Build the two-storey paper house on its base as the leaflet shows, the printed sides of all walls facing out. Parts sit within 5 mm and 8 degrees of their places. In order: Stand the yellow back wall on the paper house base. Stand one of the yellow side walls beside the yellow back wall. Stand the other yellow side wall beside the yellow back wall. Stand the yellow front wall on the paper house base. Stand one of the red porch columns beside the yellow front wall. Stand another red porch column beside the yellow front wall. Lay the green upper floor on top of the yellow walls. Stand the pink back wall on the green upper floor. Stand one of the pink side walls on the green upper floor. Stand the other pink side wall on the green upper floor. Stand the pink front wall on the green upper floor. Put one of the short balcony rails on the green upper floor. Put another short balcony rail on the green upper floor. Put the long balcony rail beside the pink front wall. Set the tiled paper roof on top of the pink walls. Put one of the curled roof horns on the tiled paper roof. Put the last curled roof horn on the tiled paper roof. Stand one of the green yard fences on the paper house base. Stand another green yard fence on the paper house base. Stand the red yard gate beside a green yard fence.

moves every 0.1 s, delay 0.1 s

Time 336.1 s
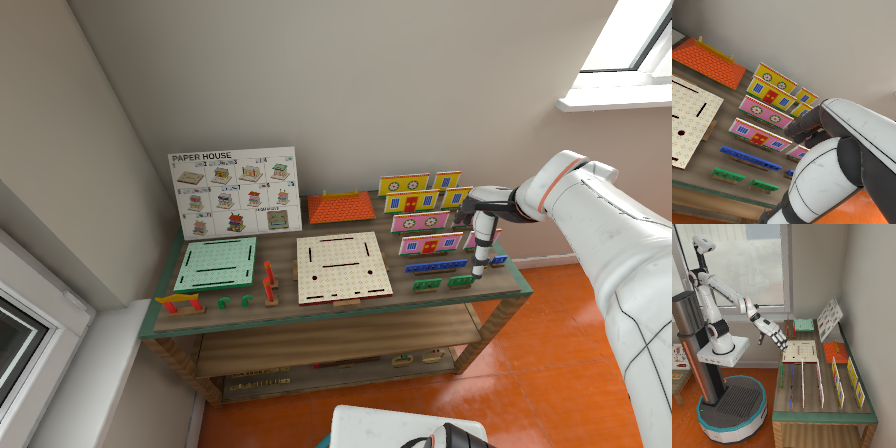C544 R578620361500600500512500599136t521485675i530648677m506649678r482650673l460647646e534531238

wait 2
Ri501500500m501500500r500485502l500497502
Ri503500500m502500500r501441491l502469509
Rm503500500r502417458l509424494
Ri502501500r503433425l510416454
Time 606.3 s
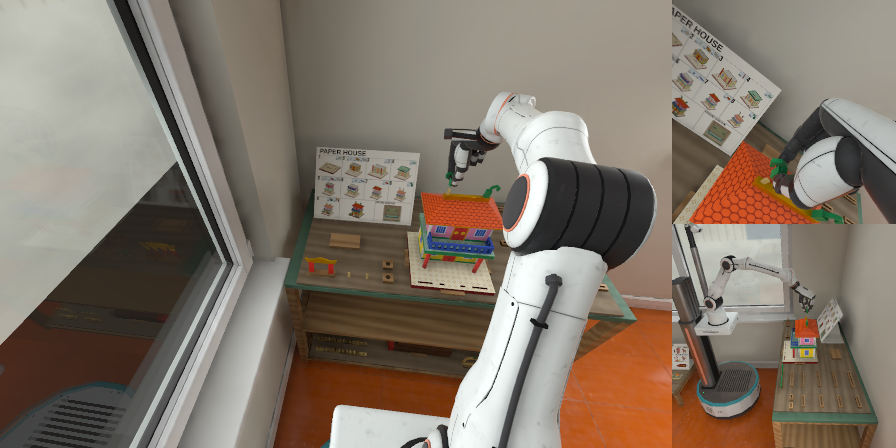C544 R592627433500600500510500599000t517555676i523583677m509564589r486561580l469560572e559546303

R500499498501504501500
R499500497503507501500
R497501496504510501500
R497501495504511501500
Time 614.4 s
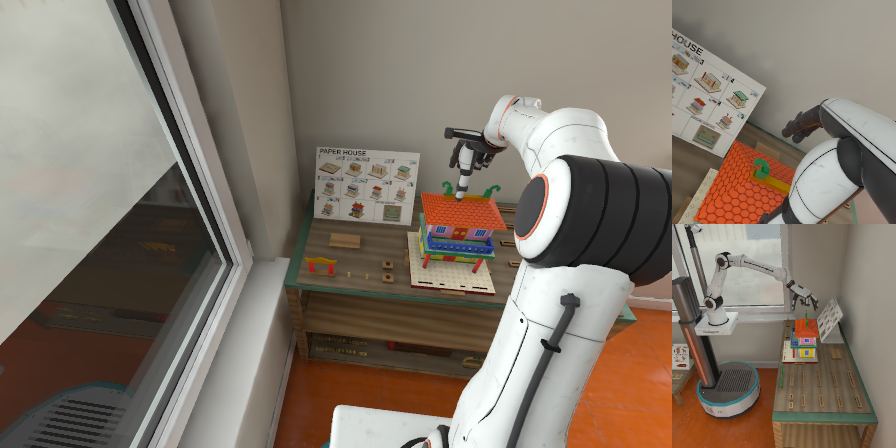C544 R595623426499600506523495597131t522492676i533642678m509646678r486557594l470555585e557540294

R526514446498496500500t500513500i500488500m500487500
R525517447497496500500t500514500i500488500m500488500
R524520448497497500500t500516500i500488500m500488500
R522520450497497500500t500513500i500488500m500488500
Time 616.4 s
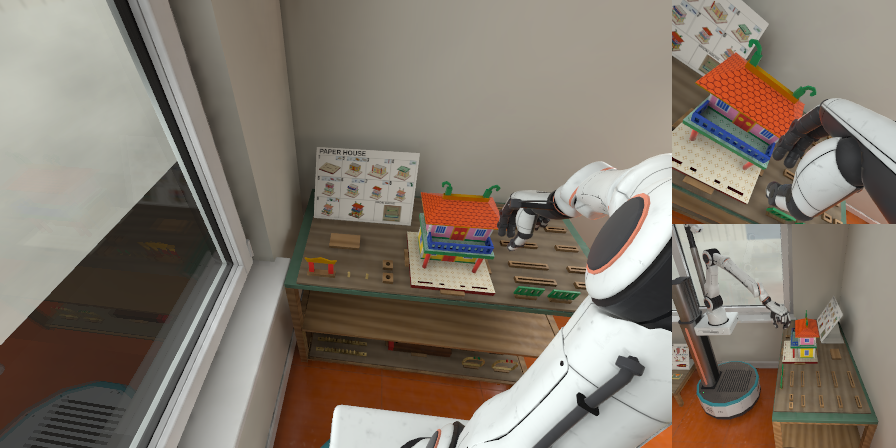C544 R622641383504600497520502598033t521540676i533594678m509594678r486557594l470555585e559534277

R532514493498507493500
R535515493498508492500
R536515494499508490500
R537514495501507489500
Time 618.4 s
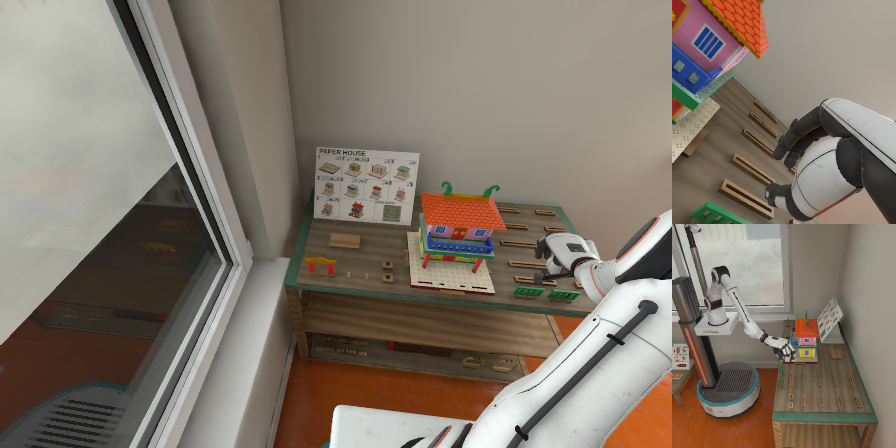C544 R667679389525592531517465592034t521539677i533594678m509594678r486557594l470555585e591556293

R499520484504491506500
R497518483503491506500
R494516483502492506500
R494513485501493506500
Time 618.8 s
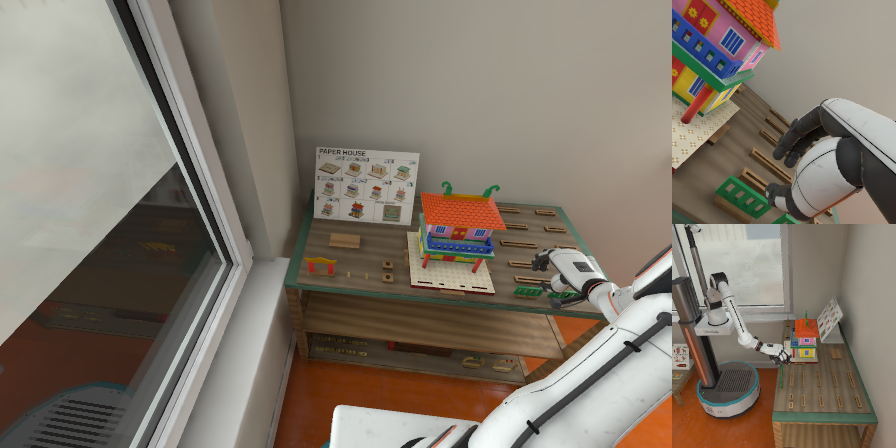C544 R665687383512592538507461592034t521539677i533594678m509594678r486557594l470555585e601563291

R494512486500494506500
R495509488500496505500
R495506491500497503500
R496503494
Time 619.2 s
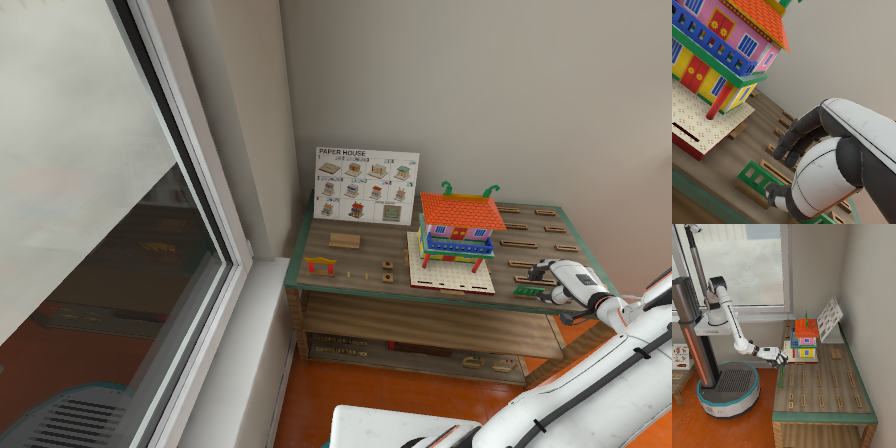C544 R662692377502592539503461592034t521539677i533594678m509594678r486557594l470555585e606568289

R498501497500499501500
hold
hold
hold
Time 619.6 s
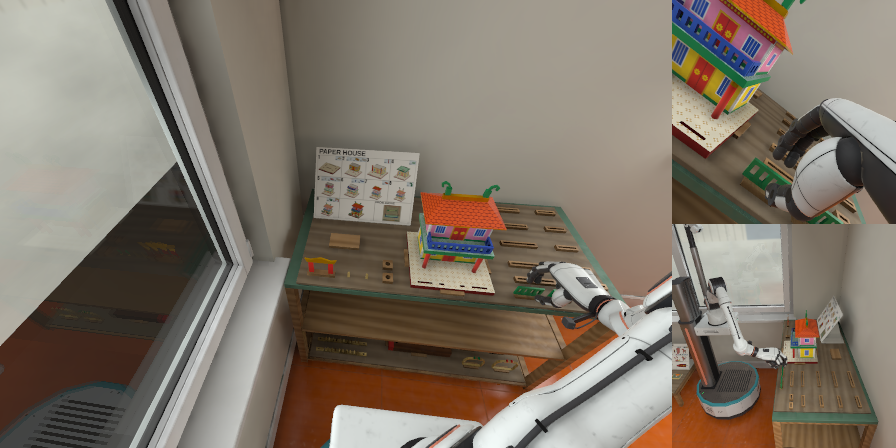C544 R662693376500592539502461592034t521539677i533594678m509594678r486557594l470555585e607569289

hold
hold
R498498499
hold
R498498500
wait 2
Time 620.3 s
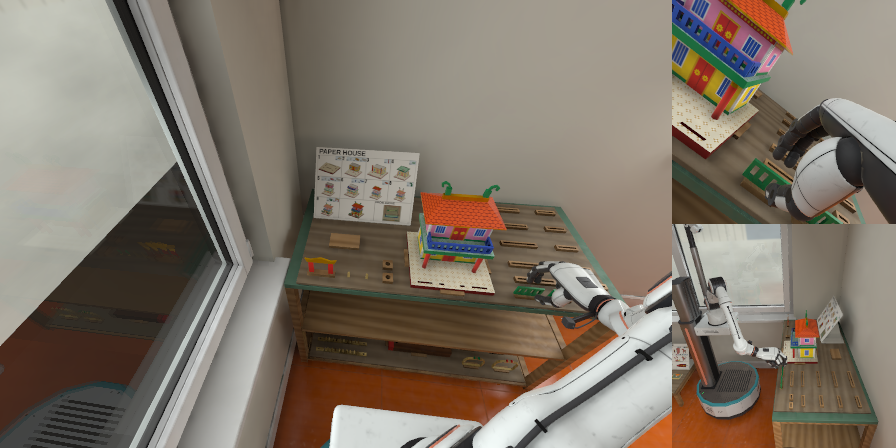C544 R662693376500592539502461592034t521539677i533594678m509594678r486557594l470555585e606568289

Rt500505500i499503500m499504500
Rt498505500m499503500
Rt498506500i499503500m499503500
Rt499507500i499503500m498504500
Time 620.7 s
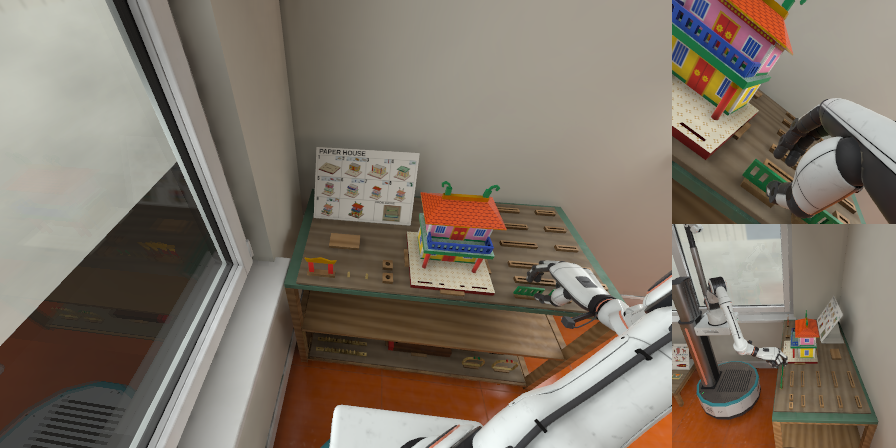C544 R662693376500592539502461592033t520543677i533597678m508597678r486557594l470555585e606568289

Rt501507499i499504500
Rt501508499i499504500m498504500
Rt501508499i499504500
Rt501508499i498504500m500501500
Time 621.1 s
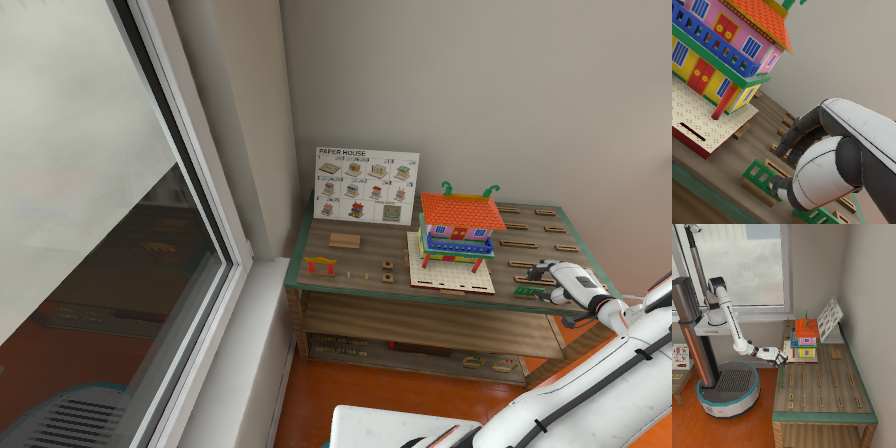C544 R662693376500592539502461592028t521552676i531602678m506602678r486557594l470555585e606568289

Rt501508498i499504500
Rt502509498
Ri500501500
hold
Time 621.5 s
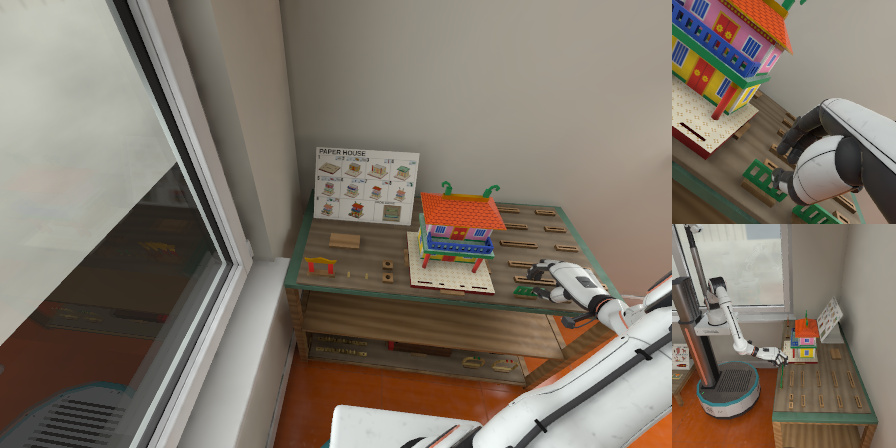C544 R662693376500592539502461592020t523563674i530606678m506602678r486557594l470555585e606568289

R499500499t500501500
R500505498500500499500t500499500
R502511498
R501517498500501499500
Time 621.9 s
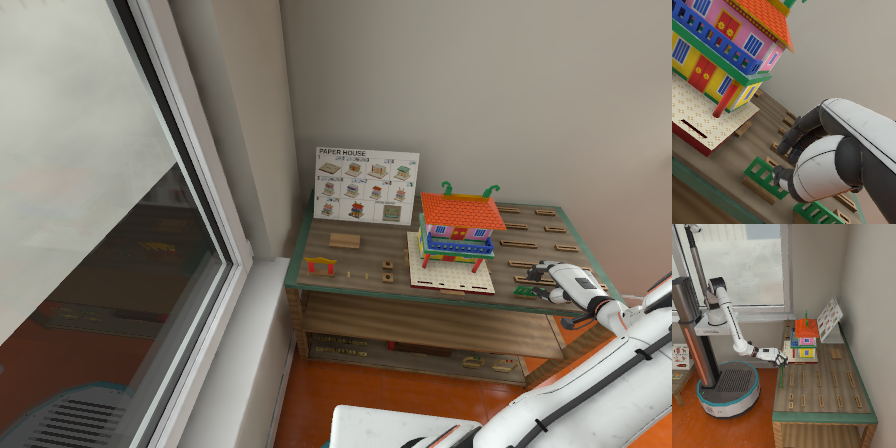C544 R662695376501592539501461592018t523564674i530606678m506602678r486557594l470555585e607569289

R500519499
R498516499
R499510500
hold
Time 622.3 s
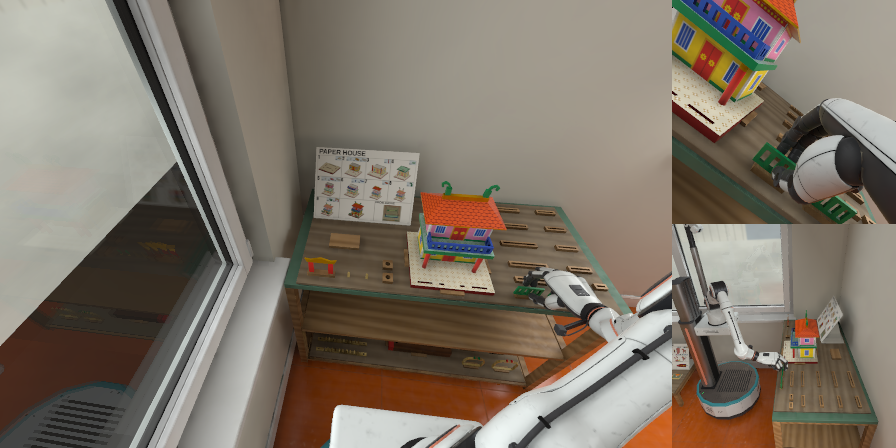C544 R662702376502592539502461592019t523564674i530606678m506602678r486557594l470555585e610574290

hold
hold
R499499499
Rt503514494i500495500m500495500
Rt503515493i501496501
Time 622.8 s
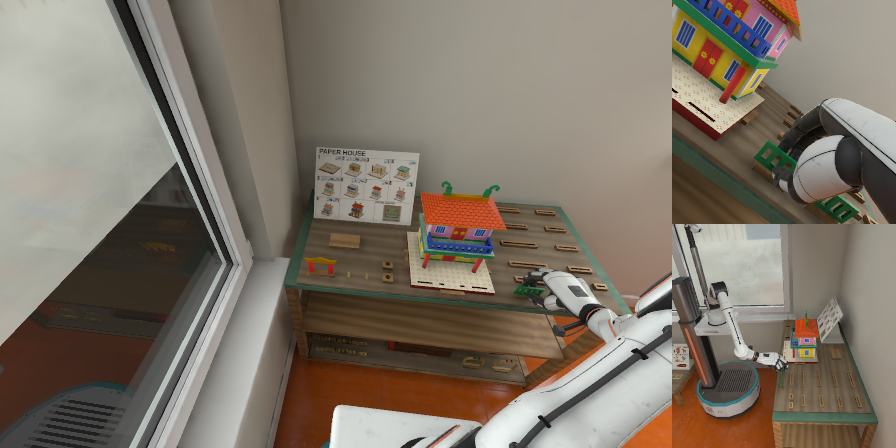C544 R662703376502592539502461592019t523564674i530606678m506602678r486557594l470555585e610575291

Rt503513494i501496501
Ri500496500
Rt501505498i499494500m500498500
Rt501506497i499494500m500497500
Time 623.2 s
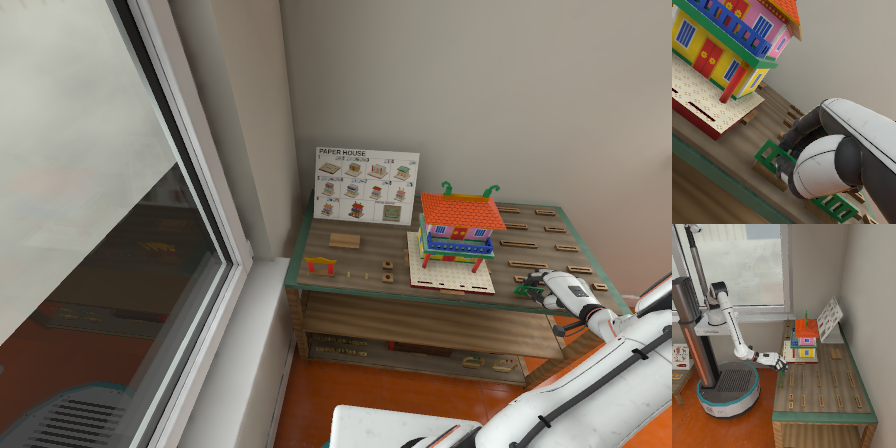C544 R662703376502592539502461592000t526578667i530601679m506598678r486557594l470555585e610575291

Rt501507496i499494500m500496500
Rt501508495i500493499m499496500
Rt501509494m499496499
Rm500496498
hold
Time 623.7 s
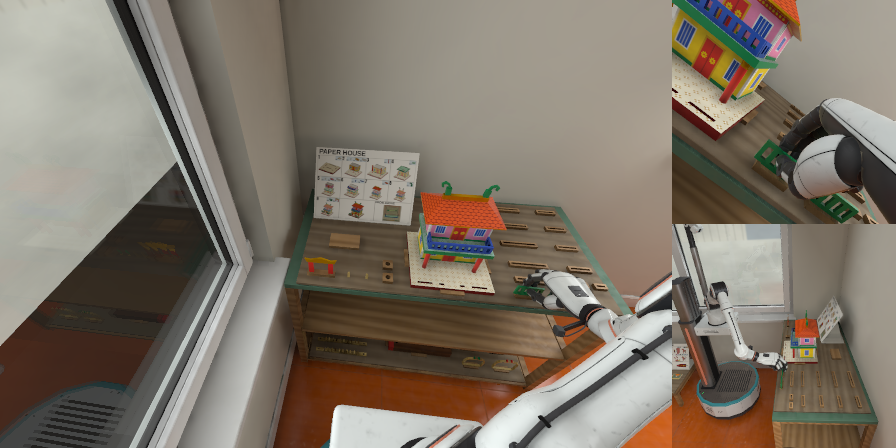C544 R662703376502592539502461592000t526579666i530599679m505596679r486557594l470555585e610575291

hold
R499491499
R496483500
R481478501500501500500
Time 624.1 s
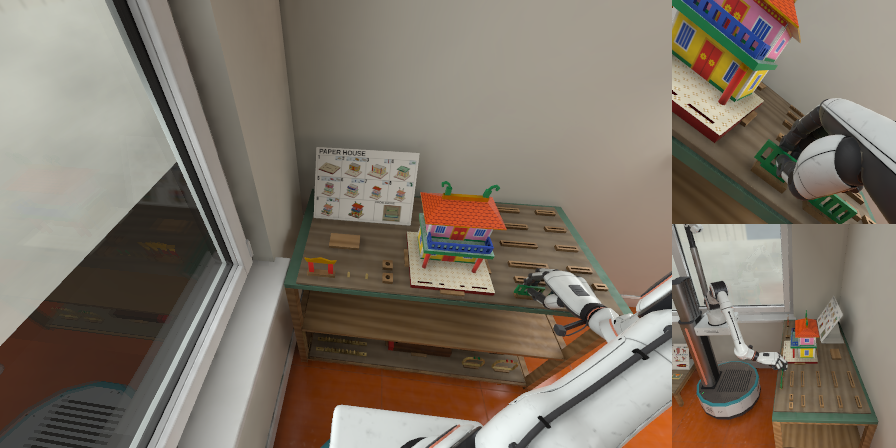C544 R662701376502592539502461592000t526579666i530599679m505596678r486557594l470555585e609574290

R464479503500502500500
R449482505501503500500
R440488506501503500500
R437493505500502500500
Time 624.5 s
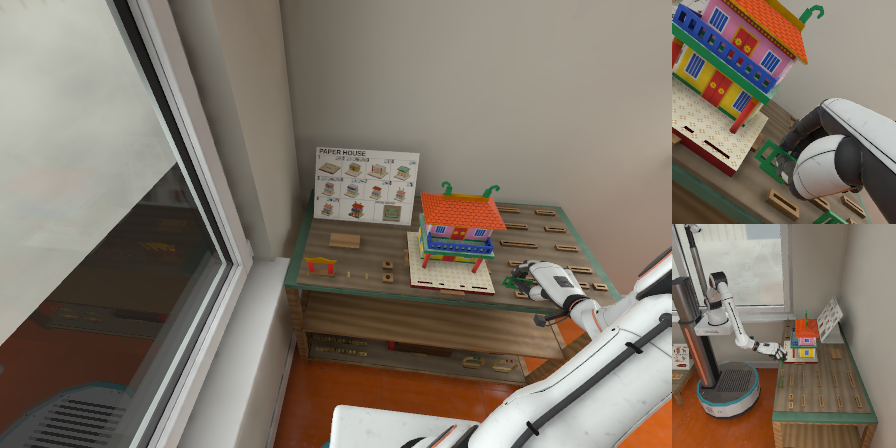C544 R645693378504592540505460592000t526579666i530599679m505596678r486557594l470555585e600562291

R435495505500501501500
R435498505
R435500505
R436502506500498501500
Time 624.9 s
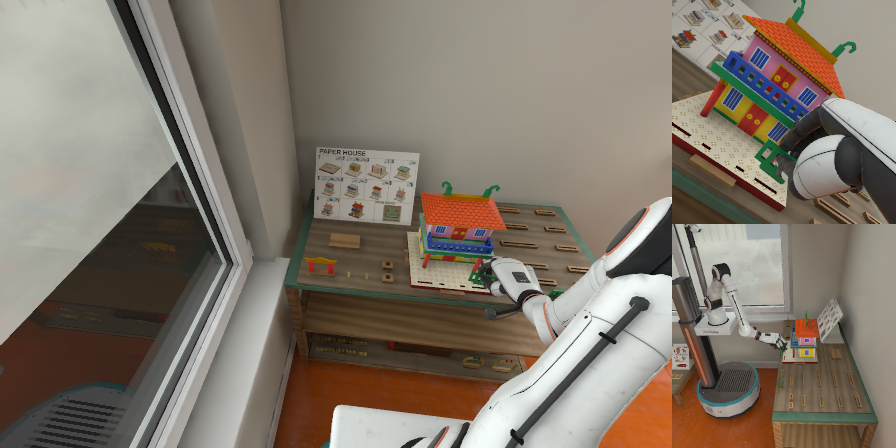C544 R618691381504592540508460591000t526579666i530599679m505596678r486557594l470555585e587553294

R437503506500497500500
R438506506500496500500
R442508505500496501500
R453510504500497501500
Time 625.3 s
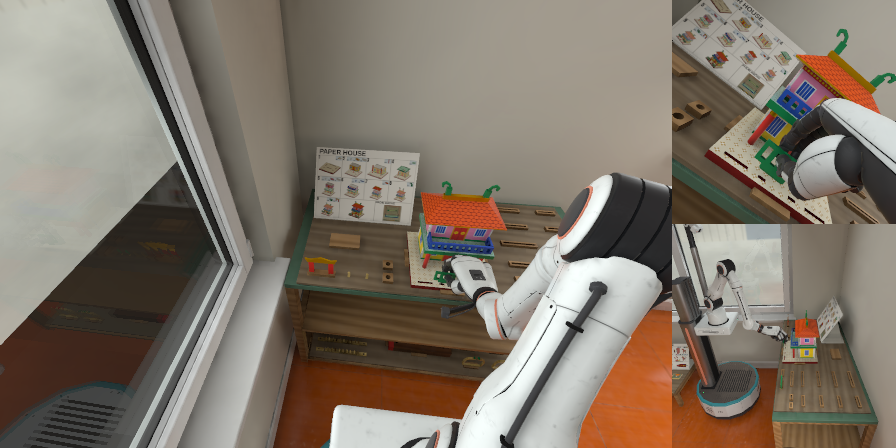C544 R590693384503592539504460592000t526579666i530599679m505596678r486557594l470555585e575549300

R467509502500497501500
R484505501
R496500500
hold
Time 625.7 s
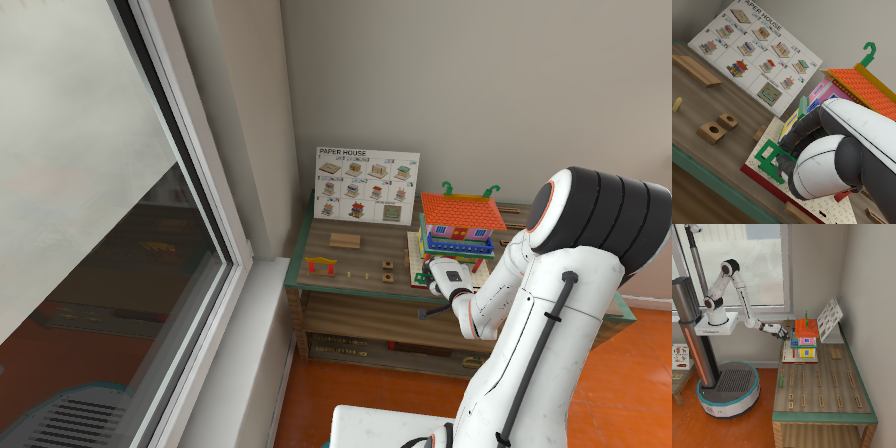C544 R578697385502592539502461592000t526579666i530599679m505596678r486557594l470555585e569551305

hold
hold
hold
R501500500
hold
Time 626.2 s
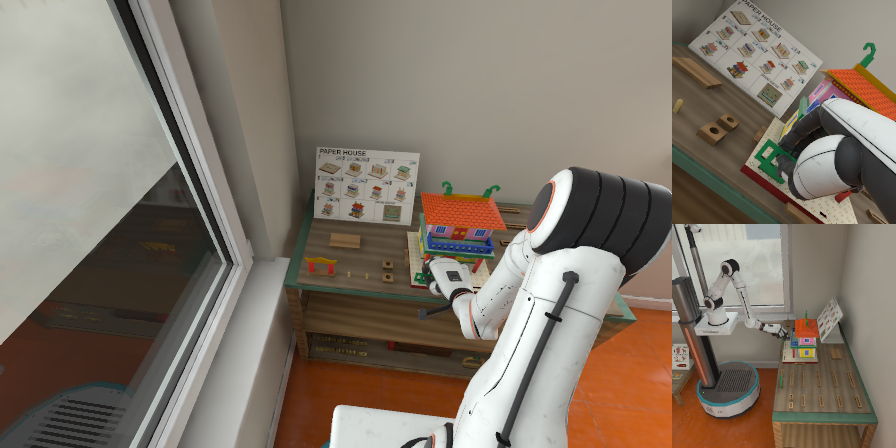C544 R578696385501592539502461592000t526579666i530599679m505596678r486557594l470555585e569551305

hold
hold
R502501502502499500500
R503503505504498500500
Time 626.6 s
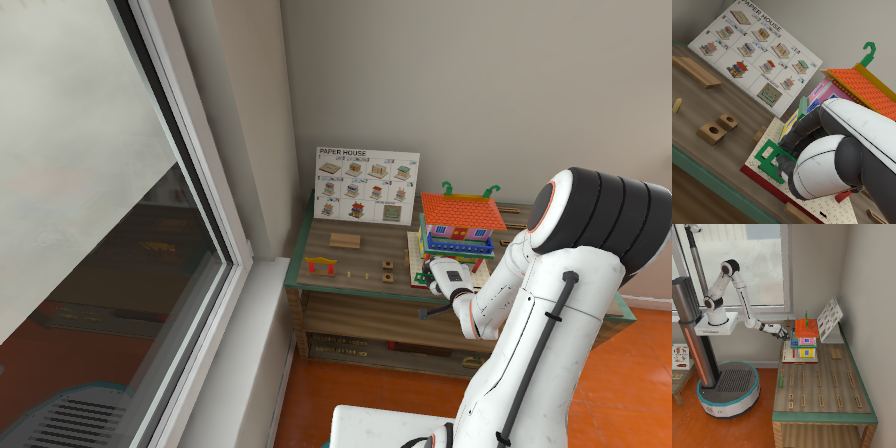C544 R578697385501592540501460592000t526579666i530599679m505596678r486557594l470555585e570551305

R503504505505497500500
R502503504504497500500
hold
R501500500501500500500
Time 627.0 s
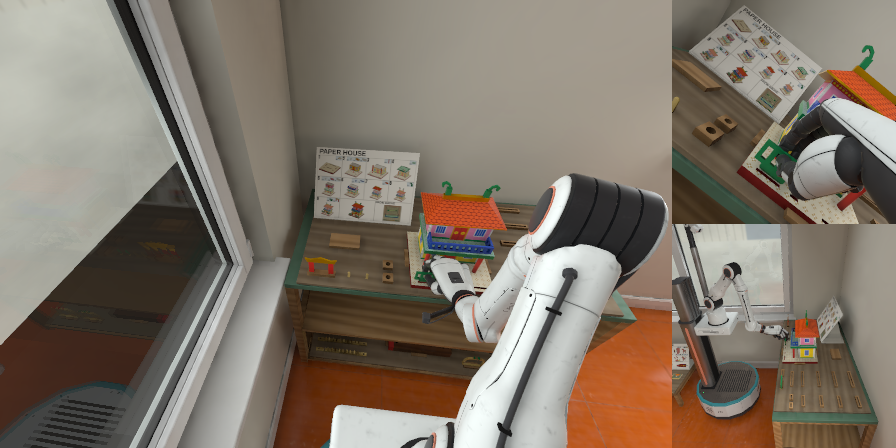C544 R580698388499589545498455589000t526579666i530599679m505596678r486557594l470555585e574555308

hold
hold
hold
R499501499
R499503499
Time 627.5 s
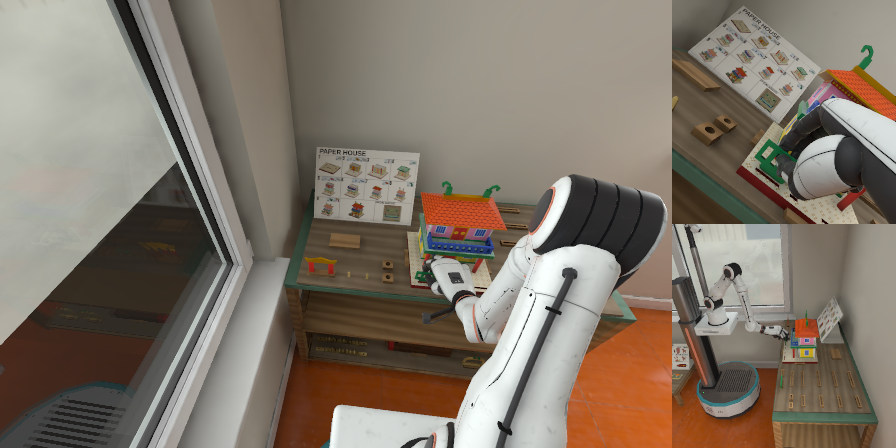C544 R580698388500589545498455589000t526579666i530599679m505596678r486557594l470555585e574556309

R499503499
R500502500
R500502500
R500503499
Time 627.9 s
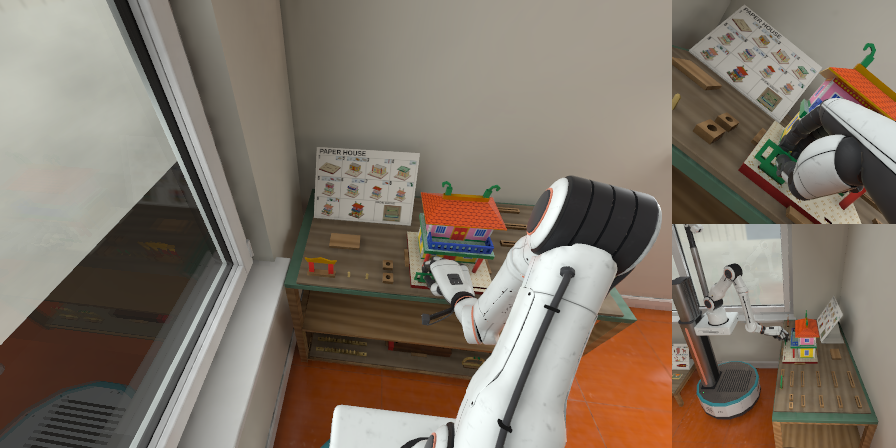C544 R580700388500589545498455589000t526579666i530599679m505596678r486557594l470555585e575557310

R500504499
R500504499
R500504499
R500504499
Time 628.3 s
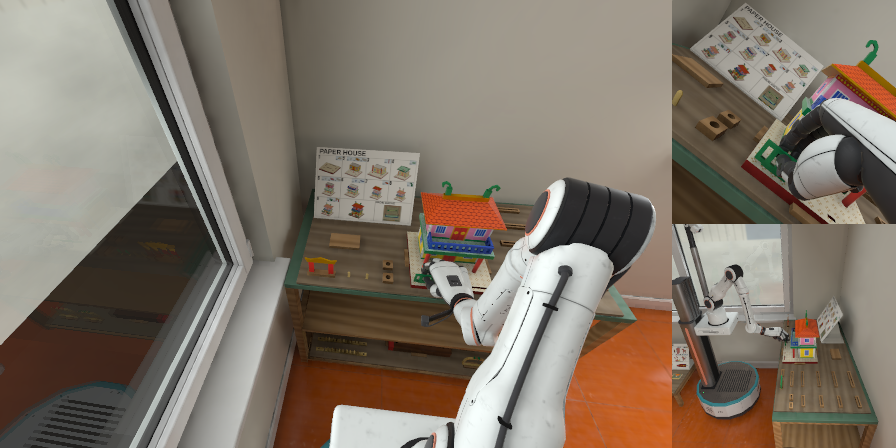C544 R580702388499589545498455589000t526579666i530599679m505596678r486557594l470555585e575559311

hold
R500499499
hold
hold
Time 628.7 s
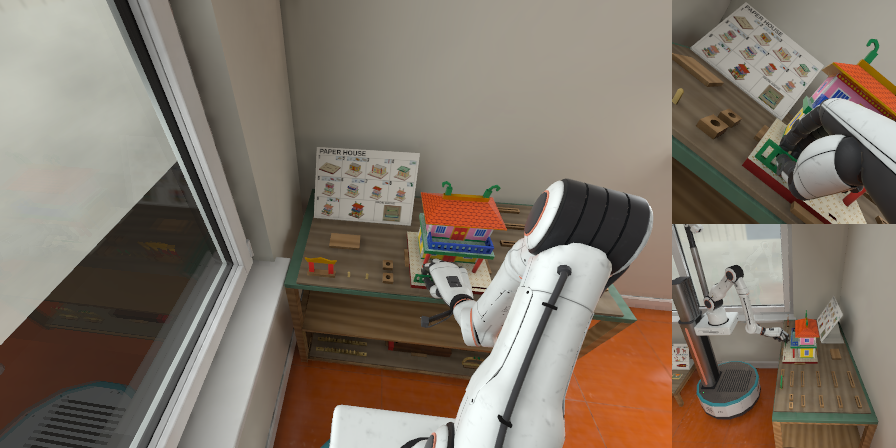C544 R580703388500589545498455589000t527580666i530599680m505596678r486557594l470555585e576559312

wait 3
Rt498489506i500504500m500505500
Rt497482508i500506500m500504499
Rt497481508m500504499
Rt498489504i500503500m500504500
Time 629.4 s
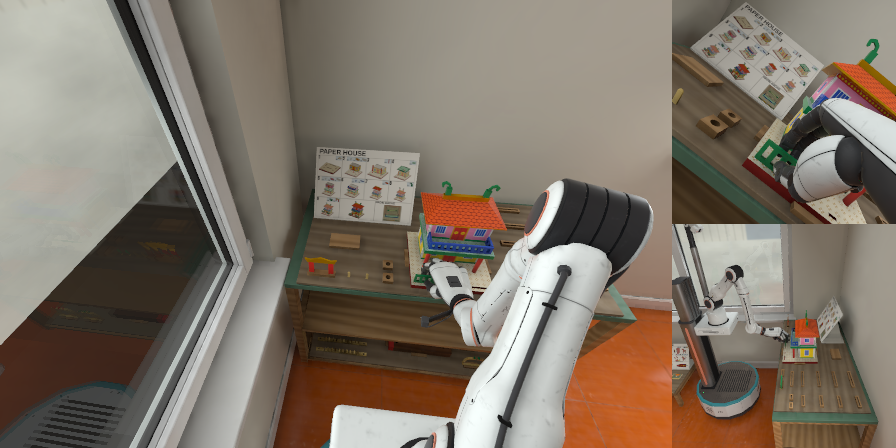C544 R580703388500589545498455589014t524567672i530604680m505600677r486557594l470555585e576559312

Rt499499501i500501499m500502501
Rt500503499i500501499
Rt500504499
hold
Rt500501500
hold
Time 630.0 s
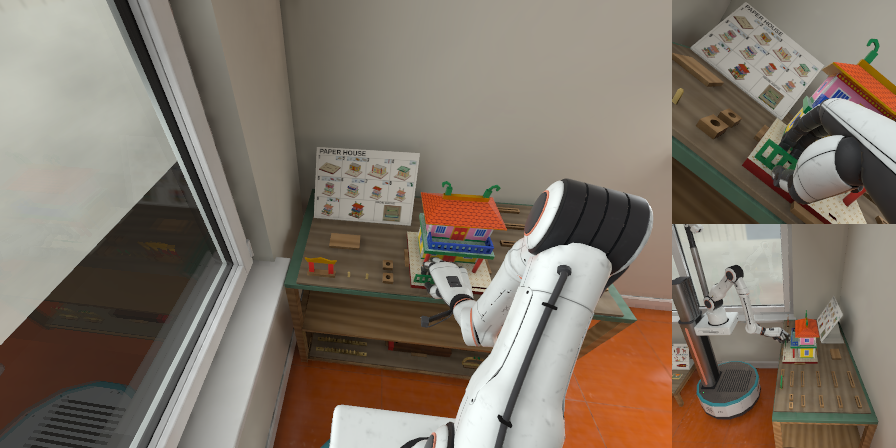C544 R580703388500589545498455589018t523564674i530606679m505602678r486557594l470555585e576559312

hold
R499495499
R499490499
R500482499
R503476498500500501500
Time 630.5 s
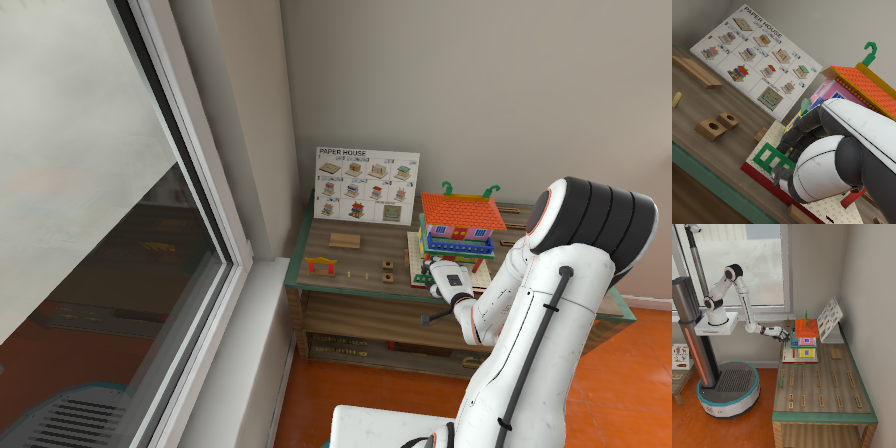C544 R579700388500589545498455589018t523564674i530606679m505602678r486557594l470555585e575558310

R518478493
R536485487500501500500
R549490483500502500500
R556495483499502501500
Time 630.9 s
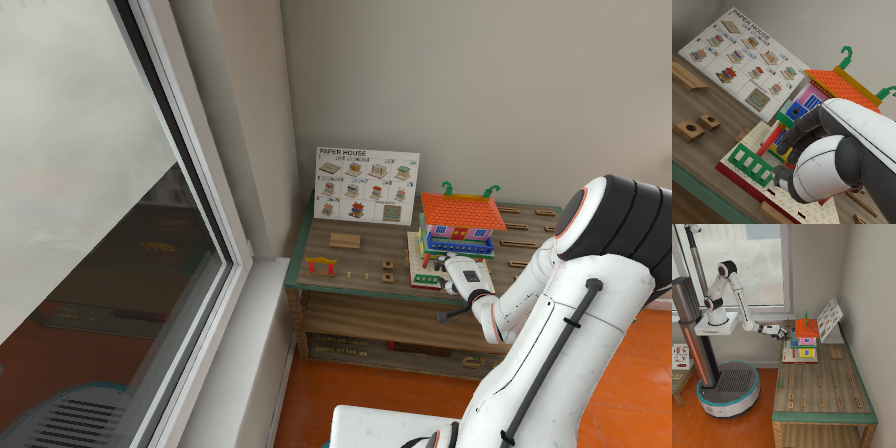C544 R590692384500589546499454589018t523565674i530606679m505602678r486557594l470555585e576551302

R561497485499502501500
R562499488498502500500
R561500493497503500500
R561500497497503500500
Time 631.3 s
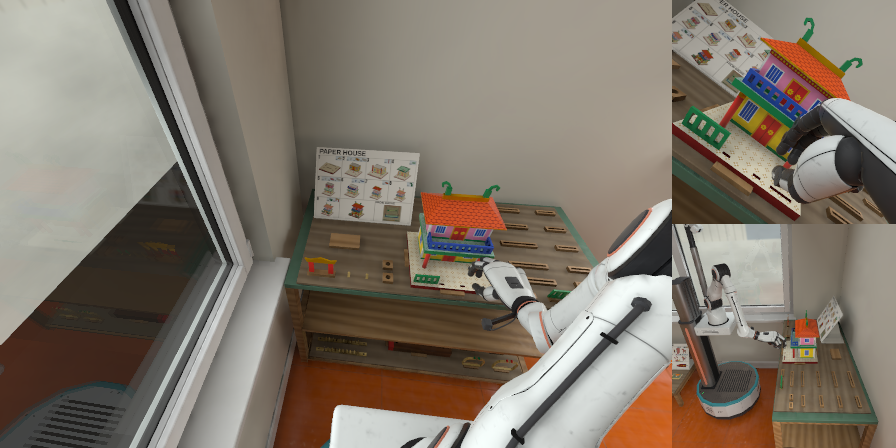C544 R617691378500590544502456590018t523565674i530606679m505602678r486557594l470555585e588553294

R561501500497502500500
R561501502
R561499501499501499500
R561498498499500499500
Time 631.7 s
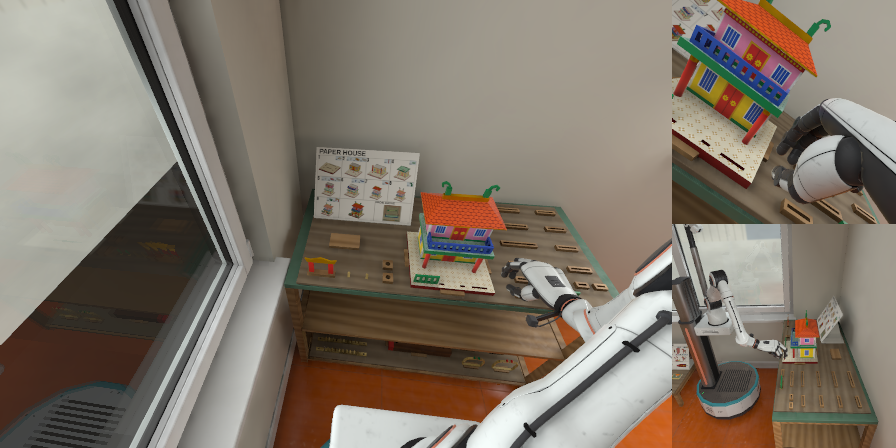C544 R644692378499591541504460591018t523565674i530606679m505602678r486557594l470555585e598560291

R562498495
R560499493500499500500
R559500492
R556501492501500499500
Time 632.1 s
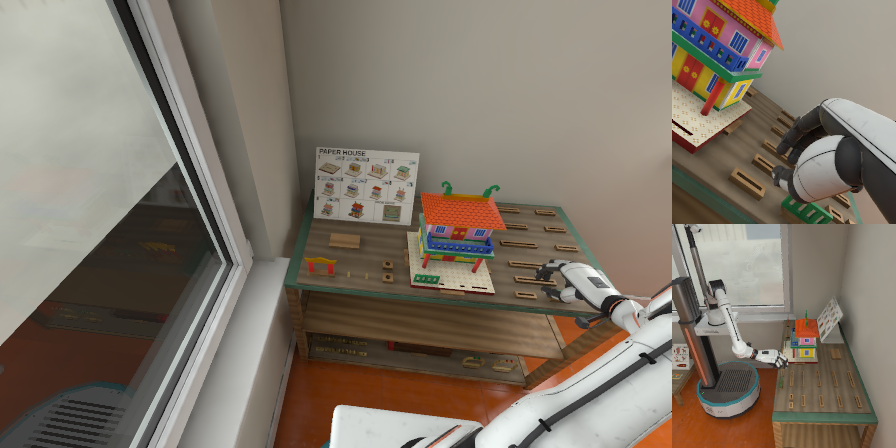C544 R671692375498592539502461592018t523565674i530606679m505602678r486557594l470555585e609572288

R544502494501500498500
R529503497500501497500
R515501499
hold
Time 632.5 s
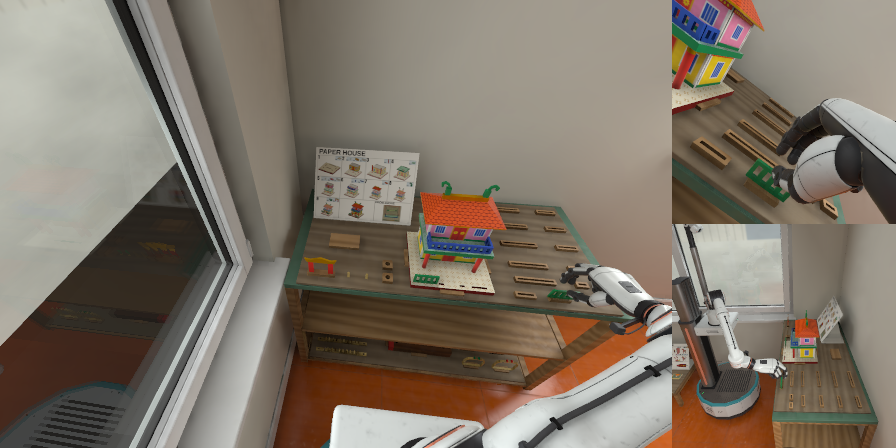C544 R689694373499592539501461592018t523565674i530606679m505602678r486557594l470555585e617585286

hold
hold
hold
hold
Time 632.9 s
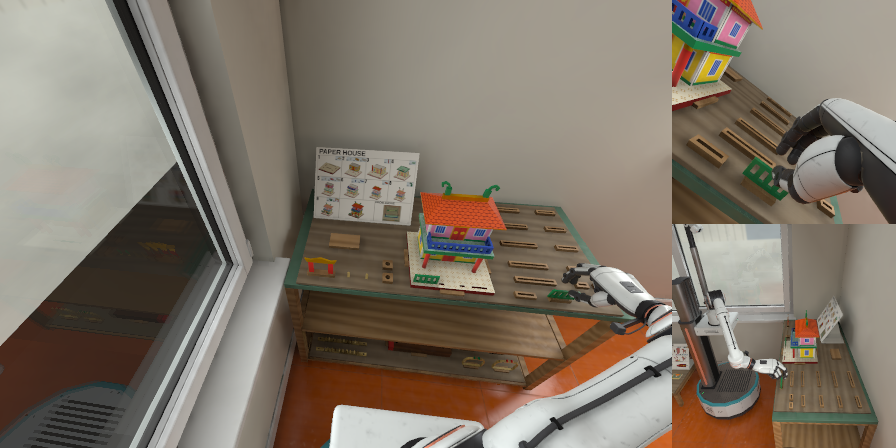C544 R689694373500592539502461592018t523565674i530606679m505602678r486557594l470555585e618585286

R498499500500500500500
hold
hold
R499498499
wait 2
R500503498500500499500
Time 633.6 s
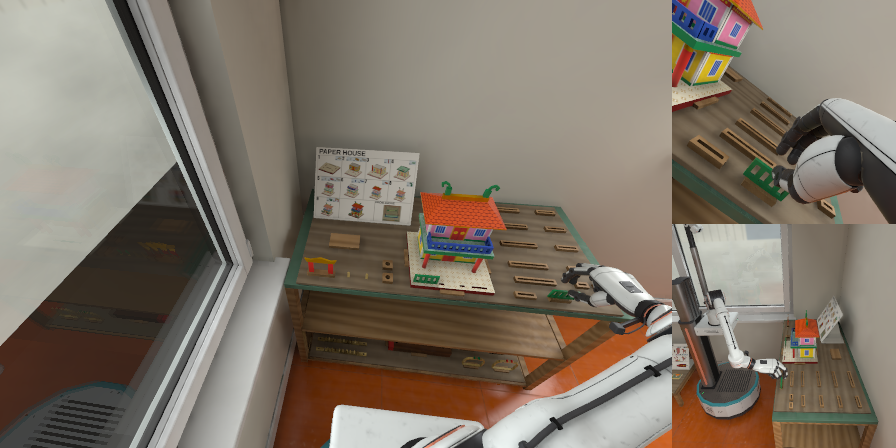C544 R689694373500592539502461592018t523565674i530606679m505602678r486557594l470555585e617585286

R501508497499500499500
R500514497
R499518499
R498515500
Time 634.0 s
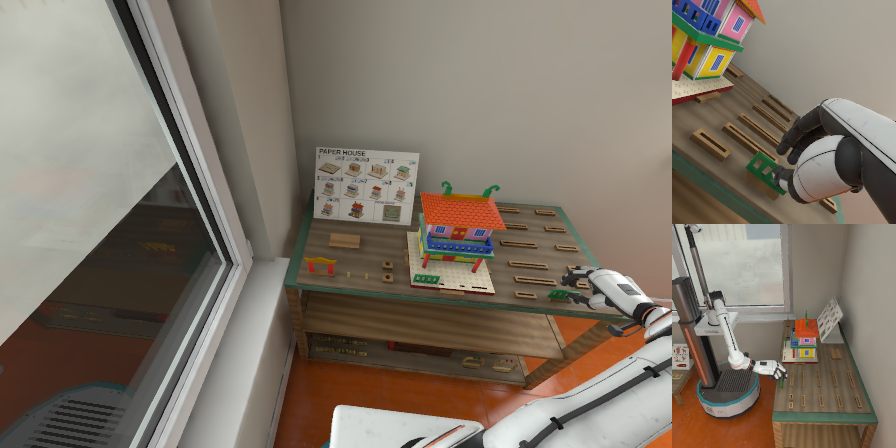C544 R689697372501592538501462592018t523565674i530606679m505602678r486557594l470555585e618587286

R499510500
R499503499
hold
R499499499
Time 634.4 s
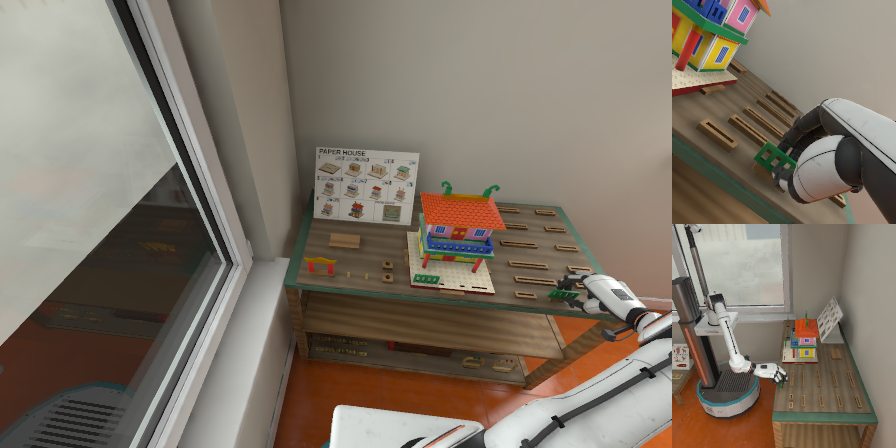C544 R689703372501592538501462592018t523565674i530606679m505602678r486557594l470555585e619591286

hold
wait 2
Rt503514493i500496500m500495500
hold
Rt502512494i500496500
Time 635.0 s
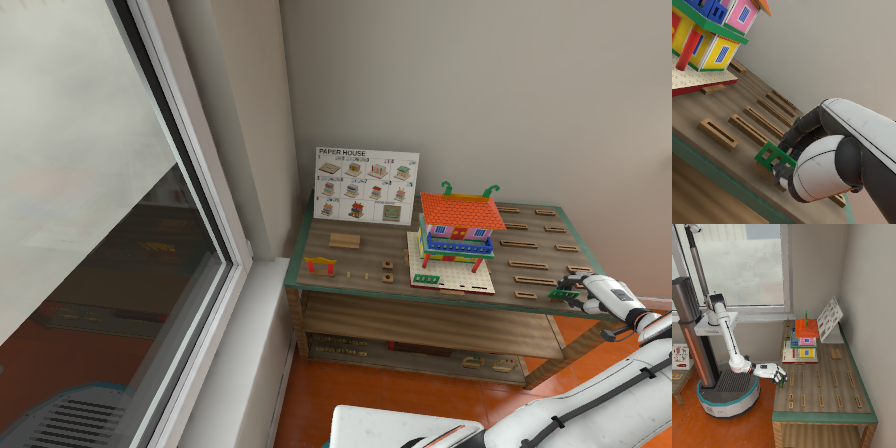C544 R689703372501592538501462592008t525572670i530604679m505599678r486557594l470555585e619591286

Ri500495500
Rt501504498m501498500
Rt501505498i500496500m501497500
Rt501507497i500496500m501496499
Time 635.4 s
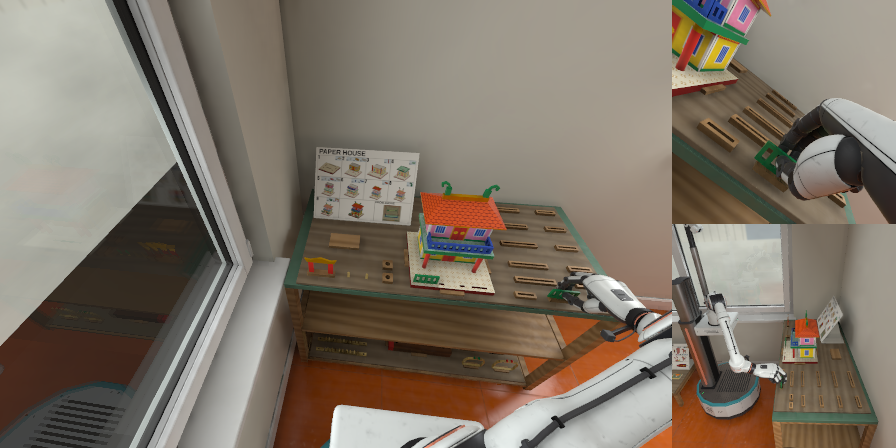C544 R689703372501592538501462592000t526578667i530600679m506598678r486557594l470555585e619591287

Rt501508497
Rt501508496
Rm499496498
hold
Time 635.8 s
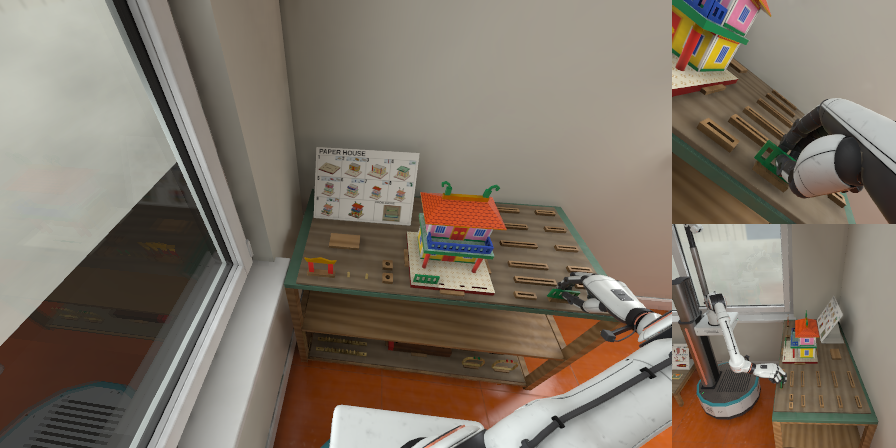C544 R689703372501592538501462592000t526580667i531601679m506598678r486557594l470555585e619591286

hold
R499491500
R496484500
R482482501
R465486504500499500500
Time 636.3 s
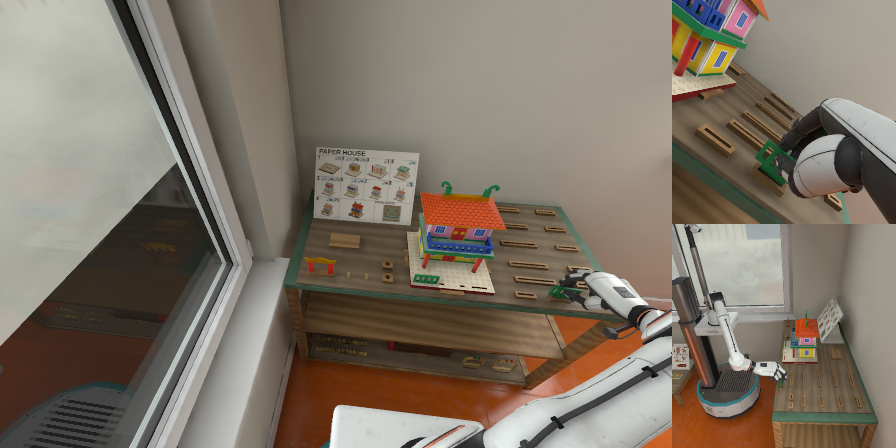C544 R688699373501592539502461592000t527580667i530601679m505597677r486557594l470555585e618588286

R452490506501498500500
R444494506501498501500
R442495506501499501500
R442494506501500501500
